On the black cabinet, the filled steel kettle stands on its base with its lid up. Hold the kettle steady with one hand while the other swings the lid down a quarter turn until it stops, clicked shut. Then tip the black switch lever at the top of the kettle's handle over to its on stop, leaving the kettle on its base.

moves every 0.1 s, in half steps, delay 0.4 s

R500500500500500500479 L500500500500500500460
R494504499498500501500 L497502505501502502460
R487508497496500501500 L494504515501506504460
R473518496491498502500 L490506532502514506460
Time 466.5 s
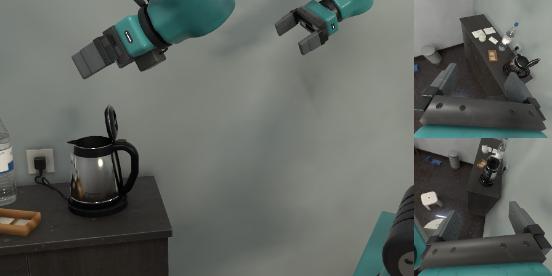C520 R550543549418553478456466583094 L455541442420551531536500593094

R458528493487498503500 L484510550505522509460
R441538491483498504500 L477514563507530512460
R430544487479498506500 L474516573507534512460
R425550487478500508500 L475516574506536508460
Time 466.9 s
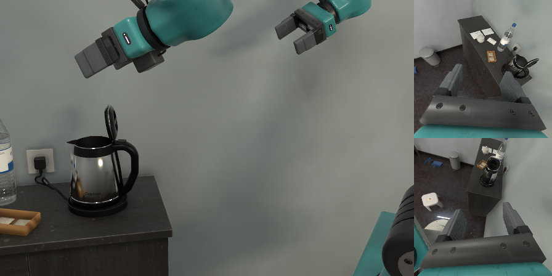C520 R548544549418552477456468584073 L455542444420549534539500592071

R424550490478502508500 L477516573505538506461
R424548490479504509500 L476514571504538505500
R424550490480506511500 L477516573503538500500
R423550488482508510500 L477518573500540497500
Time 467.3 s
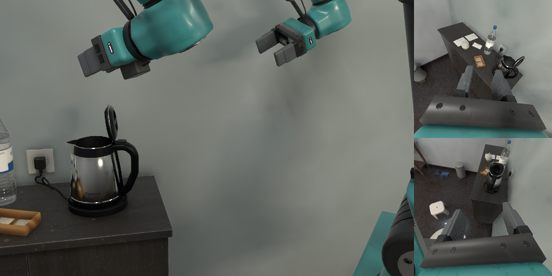C520 R535553546416545469456478587073 L450545459426541554559500581035

R423550491482510510500 L477518570497538497500
R421552492484512508500 L477520570495538497500
R422552494485514507500 L479520572492538496500
R423552491488514504500 L477522570489536496500
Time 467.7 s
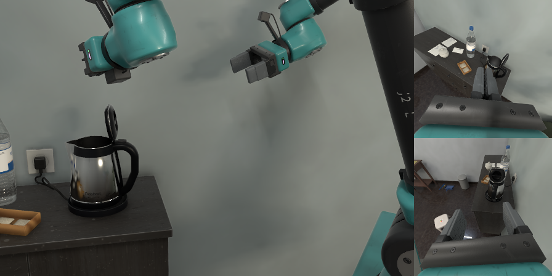C520 R518563544412534466460488591073 L445549474444538574579499561000

R423552491491516505500 L479520569486534496500
R423552491491516505500 L477522570482532494500
R424552492494518505500 L479522569478530495500
R421554492497520503500 L476524571473528496500
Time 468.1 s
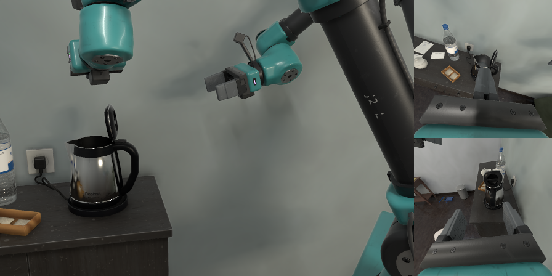C520 R501574543408526471469497595073 L441553490468544584593498536000

R423552491500520500500 L475524567472524497500
R427550493502518499500 L475524567470520498500
R432548493502516499500 L474524566467516501500
R445538493502514499500 L477520557468510503500
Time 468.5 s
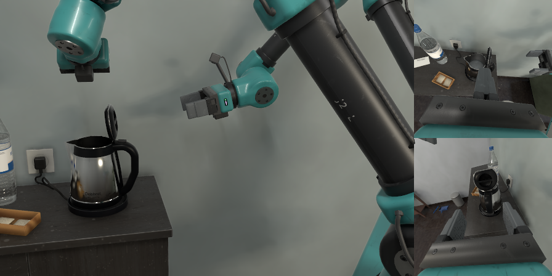C520 R484586541404522482482502598073 L436558505491557582599498513000

R459528494502512499500 L480518545474504503500
R476514496502508499500 L487510529484502503500
R486508499 L494506518491500502500
R494502499 L498502507
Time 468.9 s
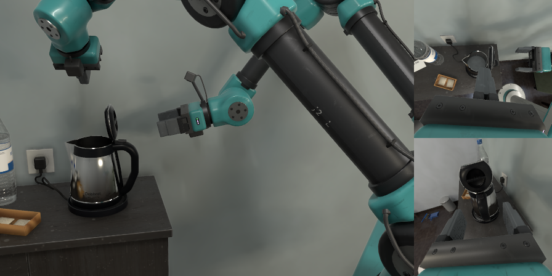C520 R469597540403523495495501600073 L431563519502575566600499499000

hold
L499500498500500500500
L500498500
hold
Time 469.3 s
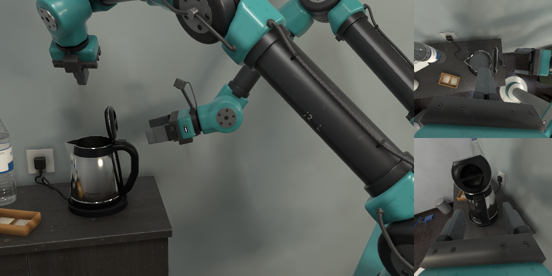C520 R464600539403524499499500600073 L428565525501582557600500497000

R497504497 L503502503
R492514496 L508504504
R485530494 L518506509
R475548492 L530508517
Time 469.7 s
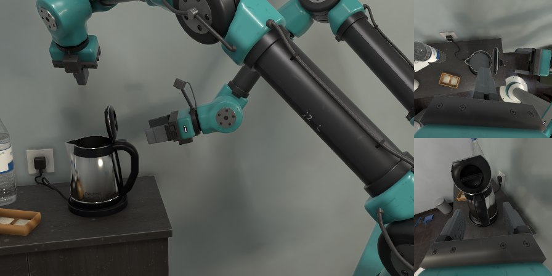C520 R464600539403524499499500600073 L428565525501582557600500497000

R467558488500498500500 L539514525
R463562489 L547518529
R462556492500500500483 L550524529
R461548493500500500500 L548530530
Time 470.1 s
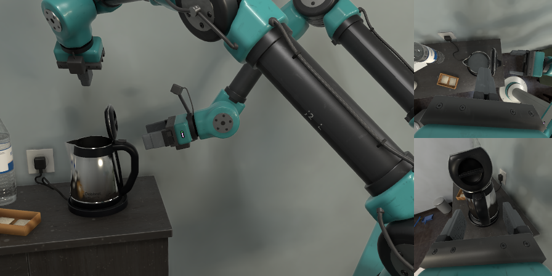C520 R461605538403524499499500600073 L431566526501582557600500498000

R465536495500500500460 L543538527
R473524499500500500466 L532544520
R484514500 L523546515
L514544511
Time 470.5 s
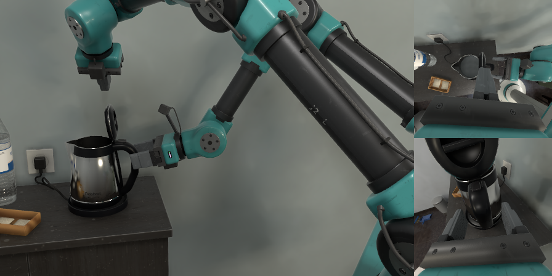C520 R453617537403524499499500600064 L441571532501582557600500497000

L508536506
L504524505
L501514502
R500500500500500500493
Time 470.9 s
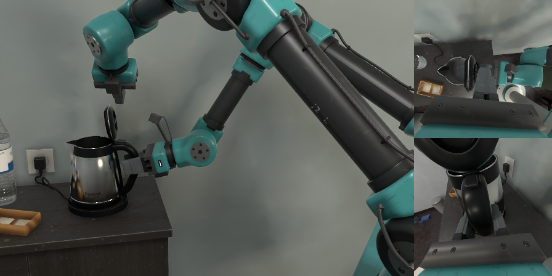C520 R448622536403524498498500600031 L448581537501582557600500497000

R500500500500500500504
hold
hold
hold
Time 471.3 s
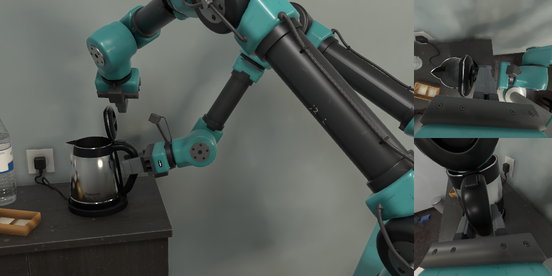C520 R448622536403524498498500600031 L448585537501582557600500497000

hold
L487500500
L473500499
L455504493
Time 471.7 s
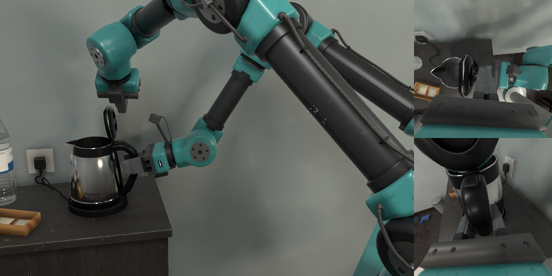C520 R448622536403524498498500600031 L448585537501582557600500497000

L441508491
L430514493
L429518499
L433522503
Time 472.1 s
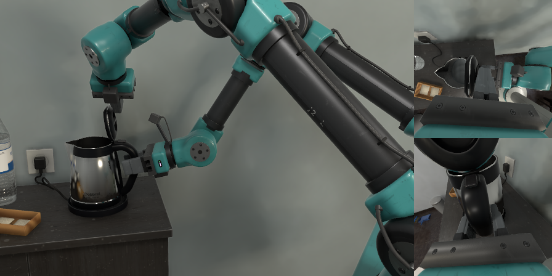C520 R448622536403524498498500600031 L444585537501582557600500497000

L444526510
L462534508
L478542502
L492540499
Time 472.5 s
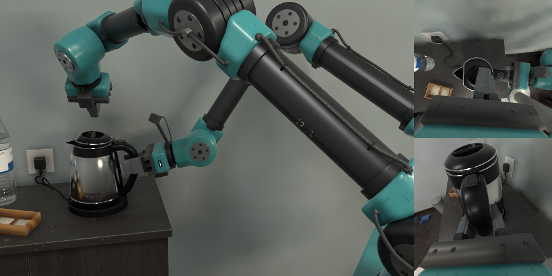C520 R448622536403524498498500600031 L430588536502582557600500497000

L499534498
L502530499
L500528500
L500532500
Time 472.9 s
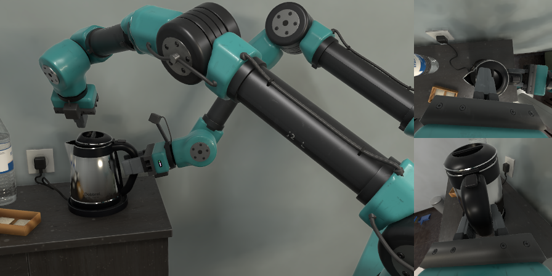C520 R448622536403524498498500600031 L422596537502582557600500497000

L501534502
L498500501500500500510
L498500501500500500505
hold
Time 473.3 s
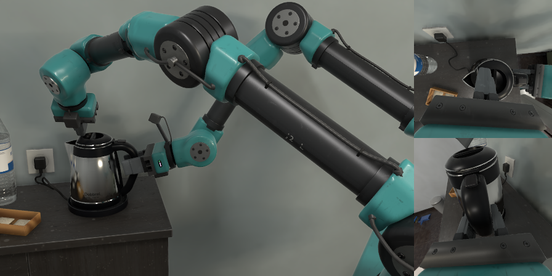C520 R448622536403524498498500600031 L422600537501582558600501497000

hold
hold
L506490501
L517478502499500498500
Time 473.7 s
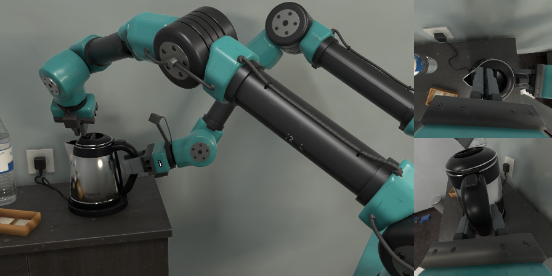C520 R448622536403524498498500600031 L422600537501582558600501498001

L539472504
L559476506
L574484509
L580496509
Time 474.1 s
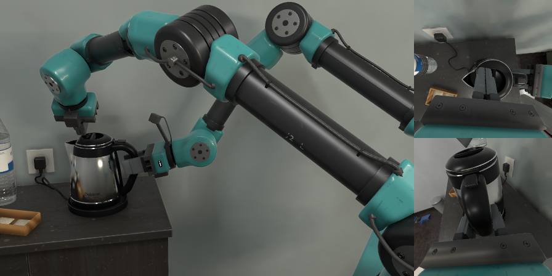C520 R448622536403524498498500600031 L423599537501582558600501498000

L573508507
L560520507
L543528506
L527530504
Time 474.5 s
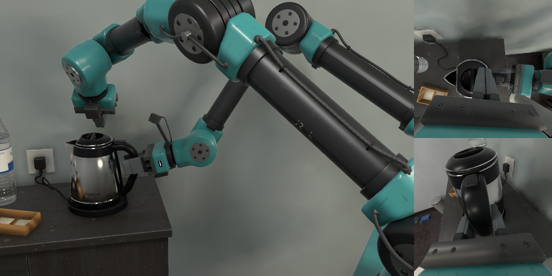C520 R448622536403524498498500600031 L436595539501582557600500498000

L513528500
L506524501
L502520499
L500516500
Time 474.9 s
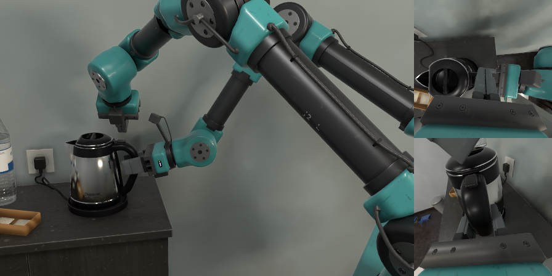C520 R448622536403524498498500600031 L448599540501582557600500498000

L500510500
hold
hold
R500500500500500500540 L499496498
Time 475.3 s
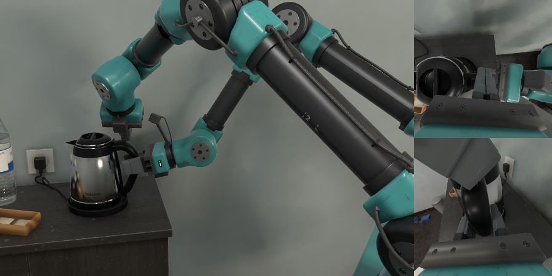C520 R448622536403524498498500600031 L449604540501582557600500497000

R500500500500500500540 L499482498
R500500500500500500540 L499456493
R500500500500500500540 L500436487500500500540
R508498501500500500540 L500426472500502500540
R521496501500500500535 L500422459500502500540
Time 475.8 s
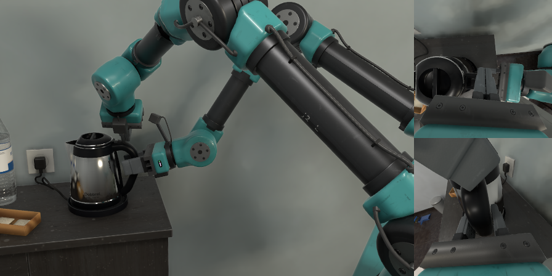C520 R448622536403524498498500600037 L449604540501582557600500497000

R540490501 L498424447500500500540
R555484501 L499430442500500500540
R567468502 L499440442500500500540
R569454506499500498500 L500450446500500500540
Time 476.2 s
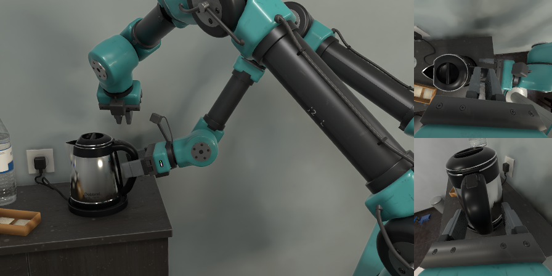C520 R449621536403524498498500600073 L449590535502582557600500497018

R559450506 L500464462500500500540
R547454503 L499478477499500498536
R533466502501500502500 L500492490
R520478502 L500498497500500500500
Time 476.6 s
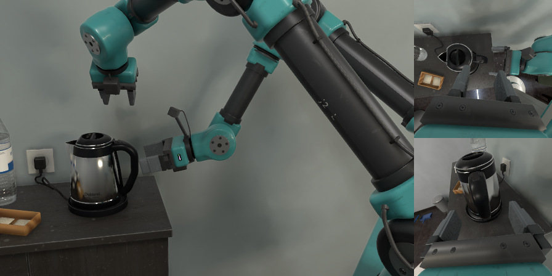C520 R462616537403524498499500600094 L449575523501582558600500497054

R507490502
R501496502
hold
hold
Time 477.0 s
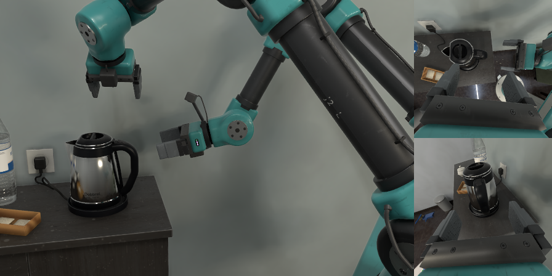C520 R471608537403524499499500600094 L449571519502582557600500497090

hold
hold
hold
hold
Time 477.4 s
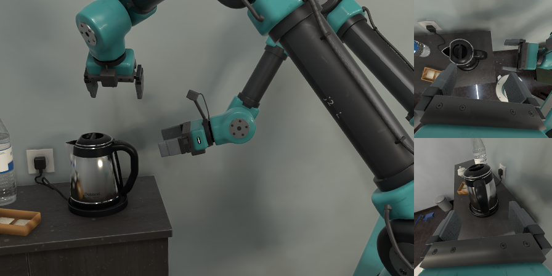C520 R472607537403524499499500600094 L449571519502582557600500497094

hold
hold
hold
hold
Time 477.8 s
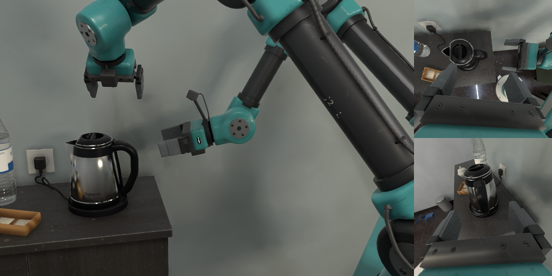C520 R472607537403524499499500600094 L449571519502582557600500497094

hold
hold
hold
hold
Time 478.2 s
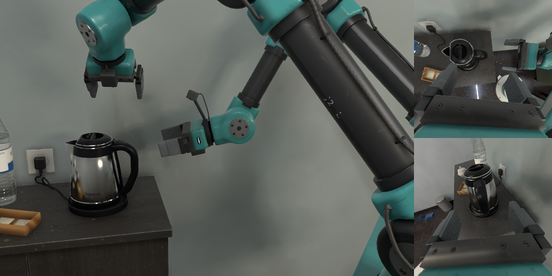C520 R472607537403524499499500600094 L449571519502582557600500497094

hold
hold
hold
hold
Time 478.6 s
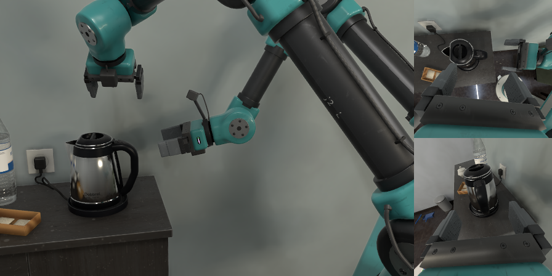C520 R472607537403524499499500600094 L449571519502582557600500497094

done
